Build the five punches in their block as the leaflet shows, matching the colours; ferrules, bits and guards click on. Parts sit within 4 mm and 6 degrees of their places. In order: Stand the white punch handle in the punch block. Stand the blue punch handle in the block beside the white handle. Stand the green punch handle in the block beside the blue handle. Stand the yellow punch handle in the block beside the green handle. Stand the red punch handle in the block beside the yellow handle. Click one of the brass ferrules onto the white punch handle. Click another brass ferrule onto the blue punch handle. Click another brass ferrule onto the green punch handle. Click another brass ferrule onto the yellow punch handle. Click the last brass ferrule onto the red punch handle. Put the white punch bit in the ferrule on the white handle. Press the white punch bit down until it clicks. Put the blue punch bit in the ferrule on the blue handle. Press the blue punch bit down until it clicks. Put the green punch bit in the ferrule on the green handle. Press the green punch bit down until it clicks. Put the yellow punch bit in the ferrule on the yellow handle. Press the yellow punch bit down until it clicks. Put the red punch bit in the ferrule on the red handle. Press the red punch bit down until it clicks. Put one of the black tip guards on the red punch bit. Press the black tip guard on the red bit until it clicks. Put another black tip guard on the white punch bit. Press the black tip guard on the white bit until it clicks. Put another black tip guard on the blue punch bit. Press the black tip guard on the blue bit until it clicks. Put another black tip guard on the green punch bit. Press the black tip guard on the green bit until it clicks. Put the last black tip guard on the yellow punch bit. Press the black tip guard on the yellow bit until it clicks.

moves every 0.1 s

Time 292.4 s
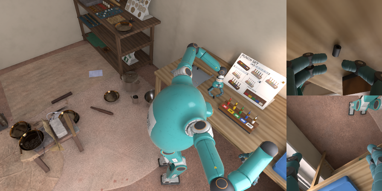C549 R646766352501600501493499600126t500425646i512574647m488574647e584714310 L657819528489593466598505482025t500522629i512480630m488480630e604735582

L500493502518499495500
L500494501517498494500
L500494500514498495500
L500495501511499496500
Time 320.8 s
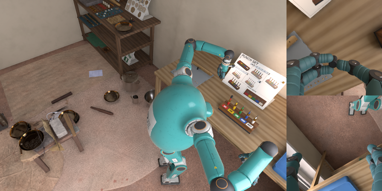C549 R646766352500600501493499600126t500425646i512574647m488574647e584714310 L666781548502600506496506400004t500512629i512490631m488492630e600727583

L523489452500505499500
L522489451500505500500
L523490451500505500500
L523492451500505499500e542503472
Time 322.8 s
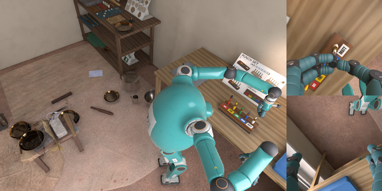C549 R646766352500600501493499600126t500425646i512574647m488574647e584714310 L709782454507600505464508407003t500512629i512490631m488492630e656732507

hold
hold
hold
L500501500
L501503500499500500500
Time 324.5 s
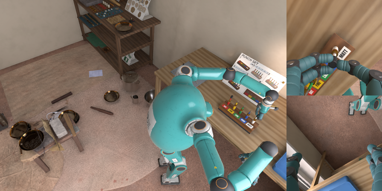C549 R646766352501600501493499600126t500425646i512574647m488574647e584714310 L709789454508600504464507407003t500512629i512490630m488492630e656736509

hold
hold
hold
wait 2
L500500500t500495498m500503499
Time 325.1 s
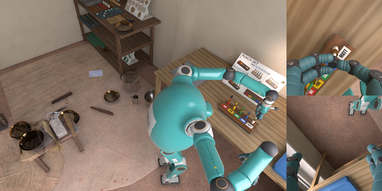C549 R646766352501600501493499600126t500425646i512574647m488574647e584714310 L709789454508600504464507407003t500512629i512490630m488492630e656736508

Lt500498499i500503499m500501500
Lt500501500i500499500m500499500
Lt500502500i500498500m500498500
Lt500503500i500497500m500497500
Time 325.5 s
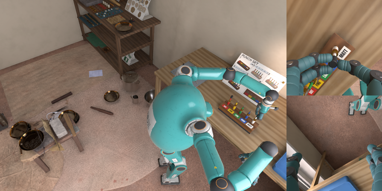C549 R646766352501600501493499600126t500425646i512574647m488574647e584714310 L709789454508600504464507407007t500514629i512488631m488491630e656736509

Lt500503500i500497500m500497500
hold
Lt500501500m500497500
hold
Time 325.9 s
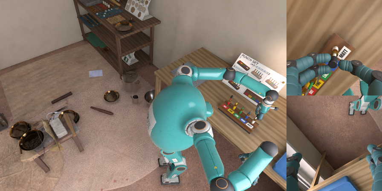C549 R646766352501600501493499600126t500425646i512574647m488574647e584714310 L709789454508600504464507407012t500516629i512486631m488488630e656736509

L500496500m500498500
L500491500
L497489501500500501500
L493492503500500503500t500497500i500503500m500502500
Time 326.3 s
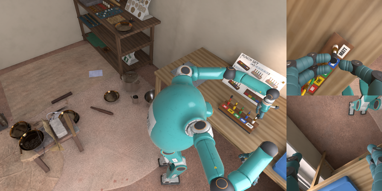C549 R646766352501600501493499600126t500425646i512574647m488574647e584714310 L708786454507600504464507407013t500516629i512486631m488486630e656734509

L495496503500500504500t500494500i500505500m500505500
L498498501500500504500i500505500
L500501499t500496500i500505500m500505500
L500503500500500501500t500497500i500505500m500505500
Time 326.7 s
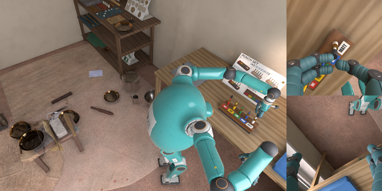C549 R646766352501600501493499600126t500425646i512574647m488574647e584714310 L707785455502600504464505407001t500510629i512492631m488492630e656734508

L500507501t500497500i500505500m500505500
L500512501t500496500
L500514500t500500499i500501499m500501499
L500519500t500498498i500503499m500502498
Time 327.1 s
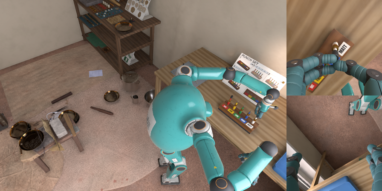C549 R646766352501600501493499600126t500425646i512574647m488574647e584714310 L707787455503600504464504407000t500506627i512496628m488495630e656735508

L500518501t500495498i500505499m500505497
Lt500495499m500505497
L500506502i500504501
L500494502t500496500
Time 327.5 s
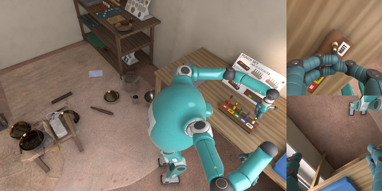C549 R646767352500600501493499600126t500425646i512574647m488574647e584714310 L707787455502600504464504407000t500505626i512498627m488497628e656735508

L501491501
hold
Lt500496498m500504498
Li500504498
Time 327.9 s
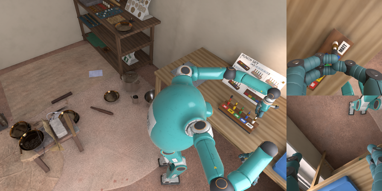C549 R646766352501600501493499600126t500425646i512574647m488574647e584714310 L707785455502600504464505407000t500504626i512498628m488497629e656734508

L500500501
L499494503t500499500i500501500m500501499
L496486507t500507502i500492502m500492501
L489489520t500514503i500485502m500486502
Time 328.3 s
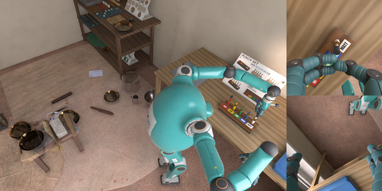C549 R646766352501600501493499600126t500425646i512574647m488574647e584714310 L706781457502600504464505407000t500508628i512494629m488494629e656732510

L481499535t500514503i500485502m500486502
L476505545t500509501i500490501m500490501
L474507547
L473508548
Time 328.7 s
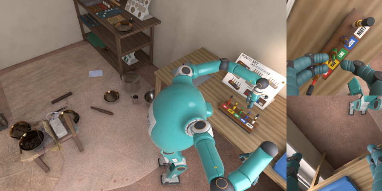C549 R646766352501600501493499600126t500425646i512574647m488574647e584714310 L695783477502600504464505407021t500520629i512482631m488482631e652734532

L473507547
L473507548
L474507548501499501500
L474507548
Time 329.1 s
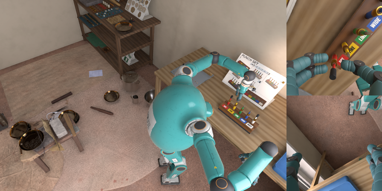C549 R646766352501600501493499600126t500425646i512574647m488574647e584714310 L685786496502600505464505407022t500520629i512481631m488481631e640736554

L474507547
L474507547
L473507549
L472511550
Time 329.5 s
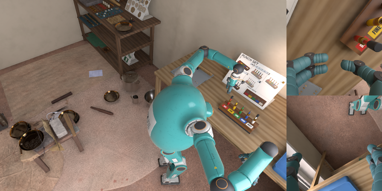C549 R646766352500600501493499600126t500425646i512574647m488574647e584714310 L672789520502600505465505407022t500520629i512481631m488481631e624734571

L474508548
L474506547501500500500
L474506547
L474507548
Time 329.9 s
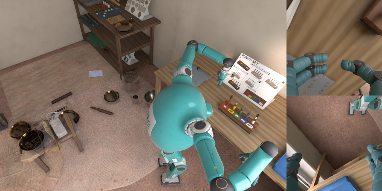C549 R646766352501600501493499600126t500425646i512574647m488574647e584714310 L661792541502600505465505407022t500520629i512481631m488481631e603729582

L473507549
L473506548
L474506548
L474506548
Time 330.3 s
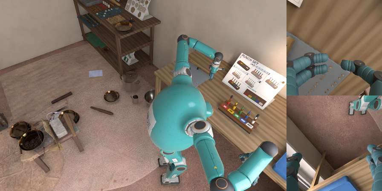C549 R646766352501600501493499600126t500425646i512574647m488574647e584714310 L649795563502600505465505406022t500520629i512481631m488481631e583718585

L474507548
L474506548
L474506548501500500500
L473506548
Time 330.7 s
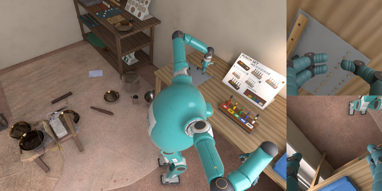C549 R646766352501600501493499600126t500425646i512574647m488574647e584714310 L638798584502600505465506406022t500520629i512481631m488481631e570708582

L473507548
L474507548
L474506548
L474507547e494501500
